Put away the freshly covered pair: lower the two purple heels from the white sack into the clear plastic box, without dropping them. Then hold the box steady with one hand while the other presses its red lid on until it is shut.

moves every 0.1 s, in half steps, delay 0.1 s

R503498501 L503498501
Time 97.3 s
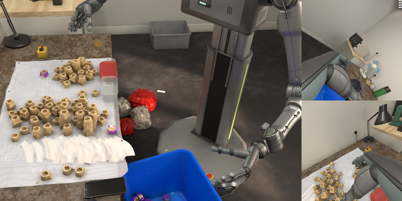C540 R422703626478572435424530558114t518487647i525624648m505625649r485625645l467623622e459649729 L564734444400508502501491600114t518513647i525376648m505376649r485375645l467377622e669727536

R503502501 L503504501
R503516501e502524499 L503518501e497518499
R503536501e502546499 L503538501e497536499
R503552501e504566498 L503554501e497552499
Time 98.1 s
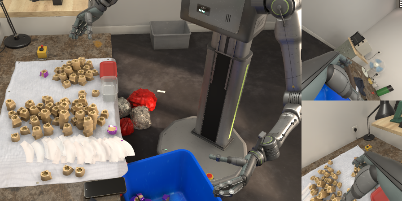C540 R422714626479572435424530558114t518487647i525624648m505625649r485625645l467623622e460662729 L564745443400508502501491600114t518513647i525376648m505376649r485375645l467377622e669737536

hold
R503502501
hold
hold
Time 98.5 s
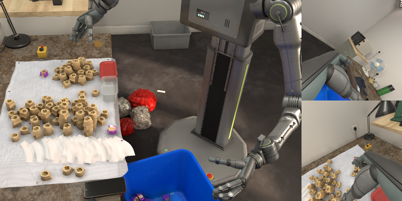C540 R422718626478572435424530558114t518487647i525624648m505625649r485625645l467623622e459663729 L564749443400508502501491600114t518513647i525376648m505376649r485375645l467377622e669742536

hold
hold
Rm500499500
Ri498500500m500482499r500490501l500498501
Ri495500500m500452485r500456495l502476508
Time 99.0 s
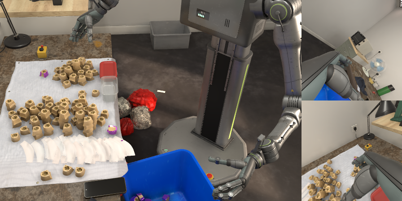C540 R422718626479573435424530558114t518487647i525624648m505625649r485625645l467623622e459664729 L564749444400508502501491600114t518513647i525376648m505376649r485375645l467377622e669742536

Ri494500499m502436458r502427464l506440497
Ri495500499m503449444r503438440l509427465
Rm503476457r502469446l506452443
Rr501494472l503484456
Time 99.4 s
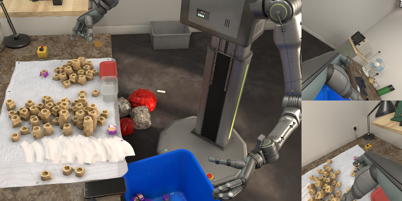C540 R422718626479573435424530558085t518487647i519623648m506558610r487553611l472562619e459664729 L564749444400508502501491600114t518513647i525376648m505376649r485375645l467377622e669742536

Rm500499494l500501479
Rr501500497
Rr501500497l500501497
Rr500500497l500500498
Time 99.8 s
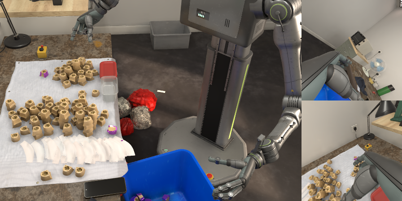C540 R422718626479573435424530558083t518487647i518624647m507552589r488547583l475546573e459664729 L564749444400508502501491600114t518513647i525376648m505376649r485375645l467377622e669742536

hold
Rr500501498
hold
Rr500501499
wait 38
R503500496496504497500t500502501i500491502
R502504490493510494500t500506501i500488502
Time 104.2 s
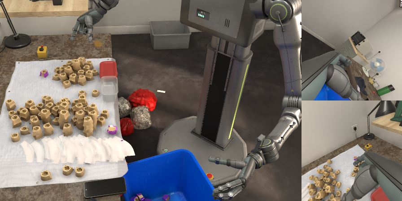C540 R422718626479573435424530558083t518487647i518624647m507552589r488548579l475546571e459664729 L564749444400508502501491600114t518513647i525376648m505376649r485375645l467377622e669742536

R500508482488518488500t500509501i500486501
R499514474483524484500t500511501i500488500
R500516467479530479500t500509500i500489500
R501520464478532477500t500505499i500490500
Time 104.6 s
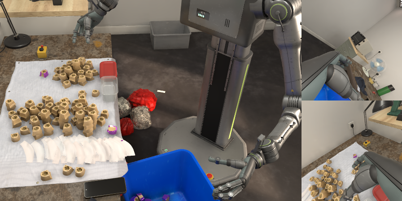C540 R421719624477570433429536561069t518493648i518610649m507552589r488548579l475546571e459673727 L564749444400508502501491600114t518513647i525376648m505376649r485375645l467377622e669742536

R503518463476534478500t500503498i500494500
R501520464476532478500t500505500i500495500
R501518464476532478500t500508500i500495500
R500518462478532477500t500510500
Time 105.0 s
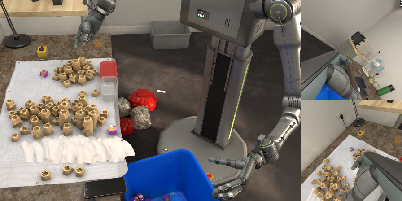C540 R421723618473564428448553567055t518502648i518599649m507552589r488548579l475546571e460689719 L564749443400508502501491600114t518513647i525376648m505376649r485375645l467377622e669742536

R500518462478534477500t500511500
R504520461477534475500t500503500i500495500m500500499r500500499
R506520462477534475500t500512499i501485498m500500496r500500497l500501498
R512520459477532475500t500501500i500501500m500500499r499500500l501500500
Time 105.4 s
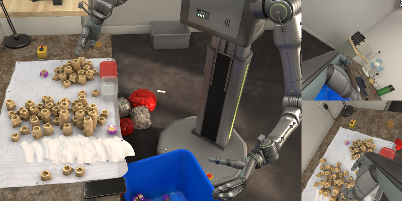C540 R420726611467558426469568567041t518514648i518594649m507552589r488548579l475546571e460700710 L564749443400508502501491600114t518513647i525376648m505376649r485375645l467377622e669742536

R517520457479532475500t500503500i500502500m500500501r500500501
R522520454481532474500t500498500i499509501
R529518449482530471500
R535520448482530471500
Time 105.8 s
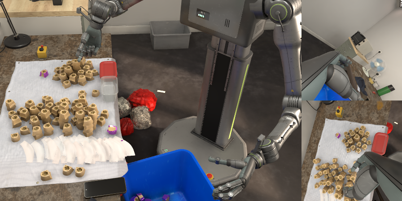C540 R422730603459553426496580560036t518518648i518592649m507552588r488548579l475546571e461710700 L564749444400508502501491600114t518513647i525376648m505376649r485375645l467377622e669742536

R542520445484530470500
R550520441483530468500
R555520439485528467500
R559520437484528466500
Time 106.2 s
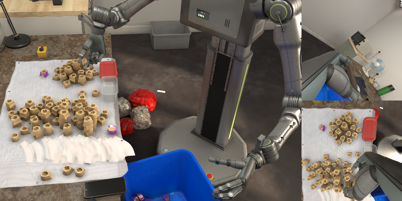C540 R428734593456553428521584549038t518517648i518594649m507552588r488548579l475546571e465721687 L564749443400508502501491600114t518513647i525376648m505376649r485375645l467377622e669742536

R560520436484528466500
R562520435486528465500
R562522435486526465500
R560522436486526465500
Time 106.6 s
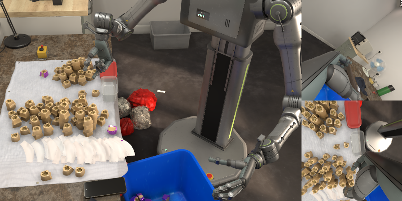C540 R438738582454556431546582535038t518517648i518594649m507552588r488548579l475546571e471730673 L564749443400508502501491600114t518513647i525376648m505376649r485375645l467377622e669742536

R558524439486526465500
R554524441487526464500
R550528443489524463500
R547532445490522460500
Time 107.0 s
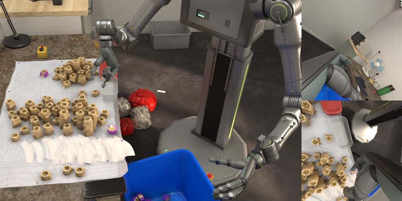C540 R448742571455560433567572520038t518517648i518594649m507552588r488548579l475546571e478737661 L564749443400508502501491600114t518513647i525376648m505376649r485375645l467377622e669742536

R541536447490522460500
R537538452492520460500
R533540453494518459500
R528542456495518456500
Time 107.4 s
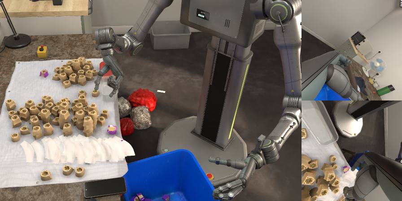C540 R456749561461566435583555506038t518517648i518594649m507552588r488548579l475546571e484740653 L564749443400508502501491600114t518513647i525376648m505376649r485375645l467377622e669742536

R526542457495516456500
R522544458495516456500
R521546461495516456500
R520546462496516458500
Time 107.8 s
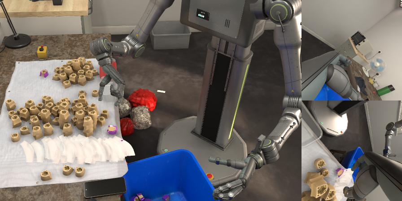C540 R461757553473573437595532495038t518517648i518594649m507552588r488548579l475546571e486741650 L564749443400508502501491600114t518513647i525376648m505376649r485375645l467377622e669742536

R519542466495514462500
R517536470495512467500
R514526478497508475500
R509518487499506483500
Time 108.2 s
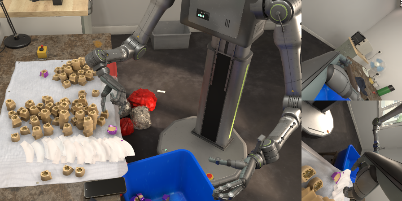C540 R465765546485576437599508486038t518517648i518594649m507552588r488548579l475546571e488742647 L564749443400508502501491600114t518513647i525376648m505376649r485375645l467377622e669742536

hold
R502504499498502496500
hold
hold
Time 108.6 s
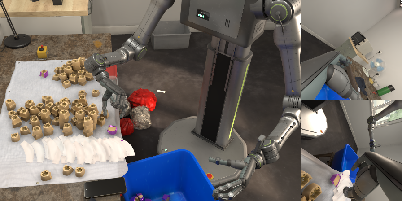C540 R466767544489577437599500483038t518517648i518594649m507552588r488548579l475546571e489742646 L564749443400508502501491600114t518513647i525376648m505376649r485375645l467377622e669742536

hold
hold
hold
R500496504
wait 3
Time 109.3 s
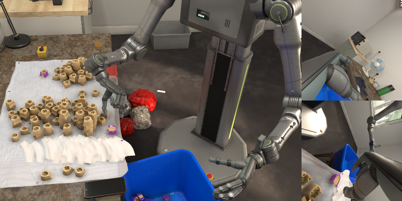C540 R466767544489577437599500483038t518517648i518594649m507552588r488548579l475546571e489742646 L564749443400508502501491600114t518513647i525376648m505376649r485375645l467377622e669742536

R501514497
R500534491500502500500
R499556485500504500500
R500570480500506500500
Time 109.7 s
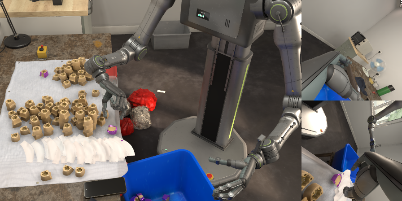C540 R466771543489577437598500483038t518517648i518594649m507552588r488548579l475546571e489743646 L564749443400508502501491600114t518513647i525376648m505376649r485375645l467377622e669742536

R500568480500506500500
R499560483
R498546487
R498536492
